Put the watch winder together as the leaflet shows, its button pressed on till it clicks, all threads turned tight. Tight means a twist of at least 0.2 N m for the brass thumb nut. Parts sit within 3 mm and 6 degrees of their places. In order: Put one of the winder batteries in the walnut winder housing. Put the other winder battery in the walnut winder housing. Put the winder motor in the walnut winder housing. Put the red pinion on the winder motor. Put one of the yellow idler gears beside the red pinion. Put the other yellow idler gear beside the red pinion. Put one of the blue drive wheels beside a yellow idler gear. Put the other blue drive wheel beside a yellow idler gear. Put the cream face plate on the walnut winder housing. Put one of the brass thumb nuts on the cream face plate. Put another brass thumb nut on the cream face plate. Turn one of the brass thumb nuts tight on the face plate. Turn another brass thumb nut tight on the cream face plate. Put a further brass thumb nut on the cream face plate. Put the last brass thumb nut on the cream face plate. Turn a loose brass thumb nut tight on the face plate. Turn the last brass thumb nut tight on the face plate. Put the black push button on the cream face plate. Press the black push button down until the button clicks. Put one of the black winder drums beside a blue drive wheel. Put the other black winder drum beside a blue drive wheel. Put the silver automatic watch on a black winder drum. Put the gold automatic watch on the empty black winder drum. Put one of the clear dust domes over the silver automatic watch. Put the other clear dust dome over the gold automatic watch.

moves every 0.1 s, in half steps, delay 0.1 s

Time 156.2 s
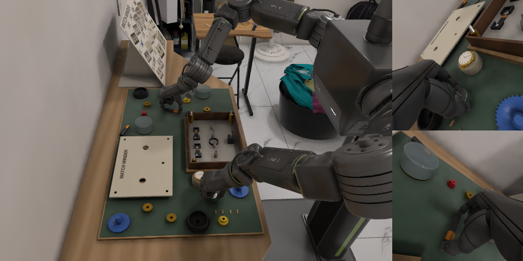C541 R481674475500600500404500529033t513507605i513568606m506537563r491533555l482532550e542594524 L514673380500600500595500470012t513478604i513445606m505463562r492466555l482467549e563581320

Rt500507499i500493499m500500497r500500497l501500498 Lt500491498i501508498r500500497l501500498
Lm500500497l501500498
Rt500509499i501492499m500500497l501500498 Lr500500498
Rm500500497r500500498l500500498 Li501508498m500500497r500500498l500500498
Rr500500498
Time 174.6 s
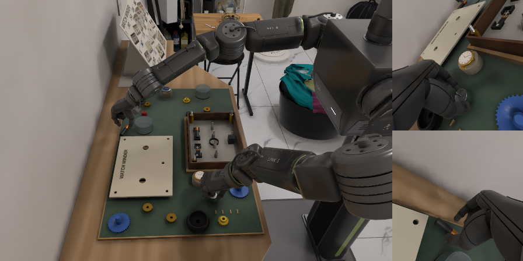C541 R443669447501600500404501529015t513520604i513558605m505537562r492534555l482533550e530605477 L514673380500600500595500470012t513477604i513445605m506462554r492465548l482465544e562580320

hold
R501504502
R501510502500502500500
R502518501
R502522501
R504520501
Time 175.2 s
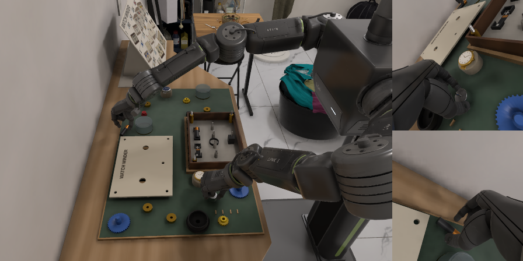C541 R443672447501600500405501530015t513520604i513558605m505537562r492534555l482533550e530608475 L514673380500600500595500470012t513477604i513445605m506462554r492465548l482465544e562580320

R504516501
hold
hold
hold
hold
Rt500502500i500497500
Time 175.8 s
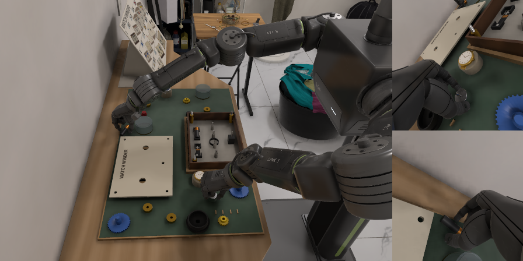C541 R443674447501600500405501530015t513520604i513558605m505537562r492534555l482533550e530609474 L514673380500600500595500470012t513477604i513445605m506462554r492465548l482465544e562580320

Rt500505500i500495500
Ri500495500
Rt500504500i500495500
Rt500503500i501495500
Rt500503500i501495500
Rt500503500i501494500
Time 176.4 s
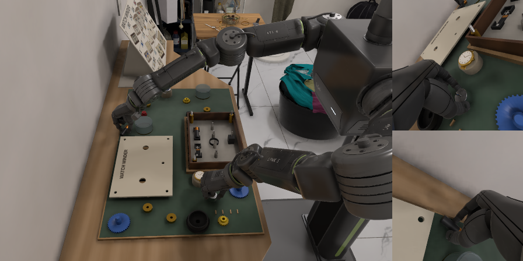C541 R443674447501600500405501530006t513525604i513551606m505537562r492534555l482533550e530609474 L514673380500600500595500470012t513477604i513445605m506462554r492465548l482465544e562580320

Rt500501500i500498499
Rt501505498i501494497m500500499r500500499l500500499
Rt501507498i501493497m500500497r500500497l500500498
Rt501508498i501493498
Rm500500497l501500498
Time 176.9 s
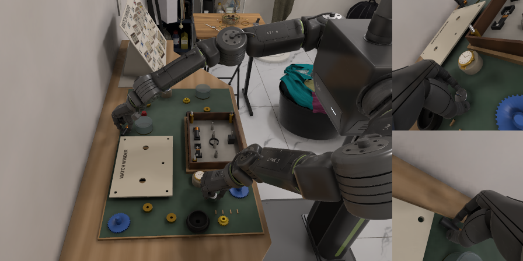C541 R443674447501600500405501530004t513526604i514548605m505537560r492534554l482533548e530609474 L514673380500600500595500470012t513477604i513445605m506462554r492465548l482465544e562580320

Rm500500497r500500498l501501498
Rr500500498
hold
Rm500500498r500500498l500500498
hold
R503488503
R503470503499500502500m500500498r499501499
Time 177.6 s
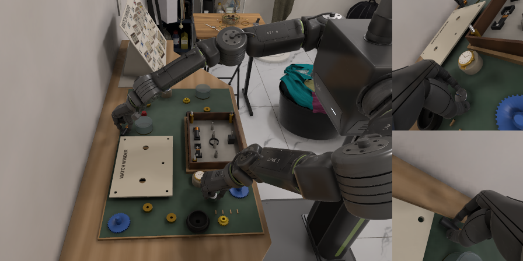C541 R443674447501600500405501530004t513526604i514548605m505537556r492534550l482534545e530609474 L514673380500600500595500470012t513477604i513445605m506462554r492465548l482465544e562580320

R511444499499498504500
R526420495500494506500e492428558
R552412486500488506500e498408572
R581420478500486508500
R609440469502484509500
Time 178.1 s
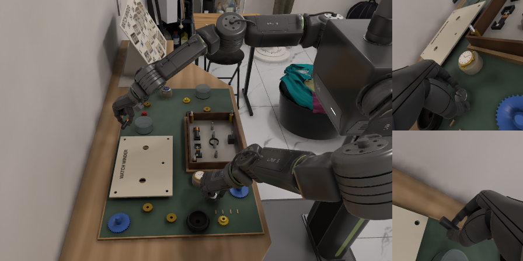C541 R447661445497600500404497526004t513526604i514548605m505537554r491535549l482534545e530595486 L514673380500600500595500470012t513477604i513445605m506462554r492465548l482465544e562580320

R624464461502484509500
R631480459502484509500
R633492457500484508500e511462528
R634496455500484508500e510468517
R634498455502484507500e507474506
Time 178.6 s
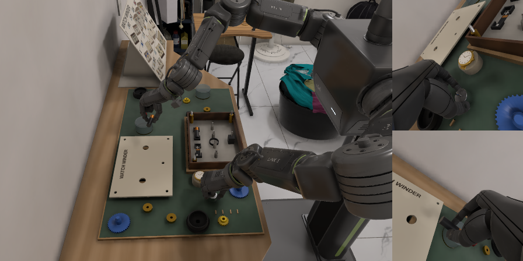C541 R472655436489599500402489515004t513526604i514548605m505537554r491535549l482534545e532583496 L514673380500600500595500470012t513477604i513445605m506462554r492465548l482465544e562580320

R634504455502484507500e502484492
R631512457502484509500e498492477
R622530458502484509500e496488455
R606552466502484509500e493504446
R578566475500486506500e490522449
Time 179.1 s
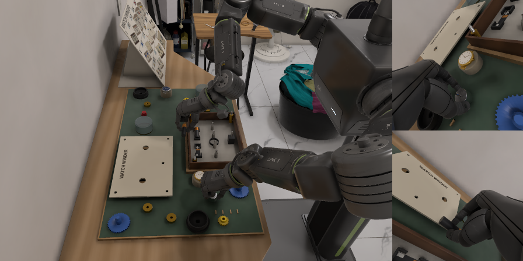C541 R498658427482598500402482504004t513526604i514548605m505537554r491535549l482534545e532580491 L515673380500600500595500470012t513477604i513445605m506462554r492465548l482465544e562580320

R546568486e488546469
R523552494499494502500e489548487
R508530500e494534498
hold
hold
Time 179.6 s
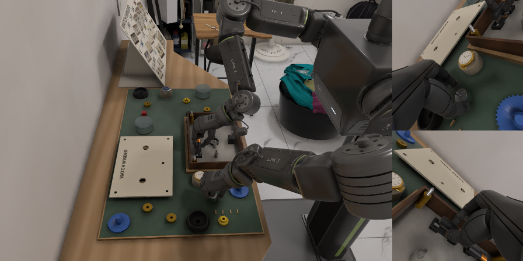C541 R506669424480598499402480498004t513526604i514548605m505537554r491535549l482534545e530588487 L514673380500600500595500470012t513477604i513445605m506462554r492465548l482465544e562580320

hold
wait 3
R501500502
R499500502
hold
hold
